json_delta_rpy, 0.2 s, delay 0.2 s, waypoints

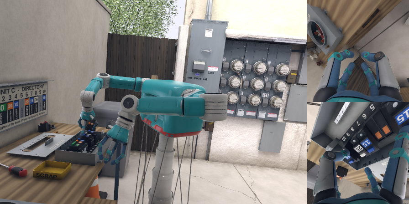R 470 -183 119, -8 -27 -96, 87 -48 6, 54, tips 0 -34 123, 99 0 106, 0 34 123, -94 0 111. L 502 392 184, 41 9 -91, -45 -85 -29, 27, tips 0 21 123, 21 0 123, 0 -20 123, -21 0 123. Base. Camera 693 1050 521, -47 -87 -17, -88 46 9

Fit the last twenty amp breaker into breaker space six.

{"right": {"position": {"x": -21.4, "y": -81.9, "z": 4.0}, "rotation": {"roll": 11.1, "pitch": -19.0, "yaw": 5.7}, "thumb": {"thumb_x": 0.0, "thumb_y": -0.1, "thumb_z": 0.0}, "index": {"index_x": -1.0, "index_y": 0.0, "index_z": 1.0}, "middle": {"middle_x": 0.0, "middle_y": 0.2, "middle_z": -0.1}, "ring": {"ring_x": -2.4, "ring_y": 0.0, "ring_z": -2.3}}, "left": {"position": {"x": -0.6, "y": -1.7, "z": 0.4}, "rotation": {"roll": -0.1, "pitch": 0.0, "yaw": 0.0}, "thumb": {"thumb_x": 0.0, "thumb_y": 0.6, "thumb_z": -0.7}, "index": {"index_x": -0.2, "index_y": 0.0, "index_z": -0.4}, "middle": {"middle_x": 0.0, "middle_y": -0.3, "middle_z": 0.1}, "ring": {"ring_x": 0.2, "ring_y": 0.0, "ring_z": -0.4}}}
